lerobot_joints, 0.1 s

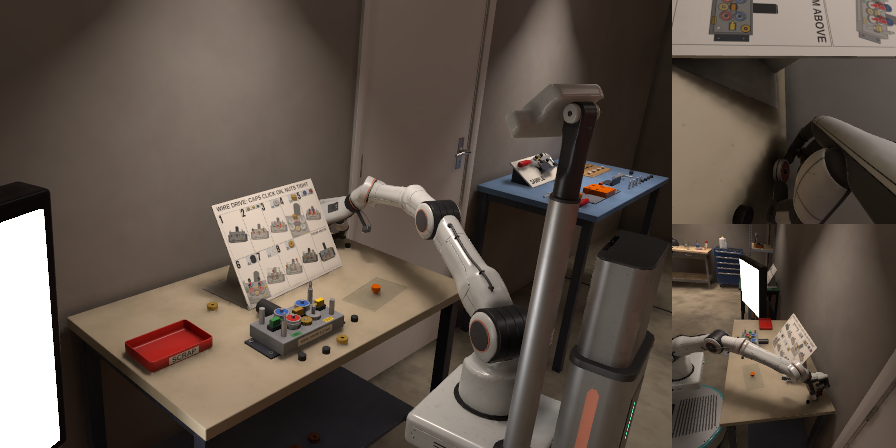R joints 32 57 45 28 48 -119, 869 -401 15, 38 -45 -81, 77 64 0, 18, tips 24 39 155, 24 94 156, 9 61 91, -14 59 81, -31 59 73. Torso joints 355. Base. Camera -326 1218 794, 55 -77 -34, -80 -60 6
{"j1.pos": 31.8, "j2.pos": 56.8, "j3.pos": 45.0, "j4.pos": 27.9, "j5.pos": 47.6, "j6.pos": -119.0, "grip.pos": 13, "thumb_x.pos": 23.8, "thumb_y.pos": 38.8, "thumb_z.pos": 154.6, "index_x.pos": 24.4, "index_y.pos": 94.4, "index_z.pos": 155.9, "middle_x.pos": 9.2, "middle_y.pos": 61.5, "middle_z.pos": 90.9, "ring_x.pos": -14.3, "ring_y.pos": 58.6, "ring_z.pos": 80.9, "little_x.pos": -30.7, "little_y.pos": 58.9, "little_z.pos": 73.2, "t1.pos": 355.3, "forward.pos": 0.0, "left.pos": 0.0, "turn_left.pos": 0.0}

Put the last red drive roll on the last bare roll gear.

{"j1.pos": 33.4, "j2.pos": 51.6, "j3.pos": 51.6, "j4.pos": 30.0, "j5.pos": 47.6, "j6.pos": -122.2, "grip.pos": 3, "thumb_x.pos": 24.4, "thumb_y.pos": 42.9, "thumb_z.pos": 153.2, "index_x.pos": 24.7, "index_y.pos": 90.3, "index_z.pos": 154.9, "middle_x.pos": 9.2, "middle_y.pos": 63.4, "middle_z.pos": 89.5, "ring_x.pos": -14.6, "ring_y.pos": 60.6, "ring_z.pos": 79.9, "little_x.pos": -30.3, "little_y.pos": 59.2, "little_z.pos": 72.6, "t1.pos": 355.4, "forward.pos": 0.0, "left.pos": 0.0, "turn_left.pos": 0.0}
